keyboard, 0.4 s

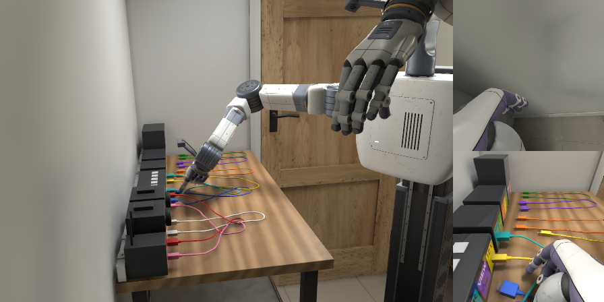R -167 517 1291, -56 82 11, 19 -1 98, 28, tips 14 17 125, 15 75 125, 7 43 74, -10 40 66, -21 39 60. L 199 118 546, 0 100 0, 77 0 64, 96, tips 15 12 123, 21 -106 124, 4 -106 125, -13 -107 122, -28 -104 102. Base. Camera 551, -1 29 96, 100 2 0

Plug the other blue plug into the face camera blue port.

R> a17 f10 s2 q1 x10 thumb 0 7 0 index 0 -7 0
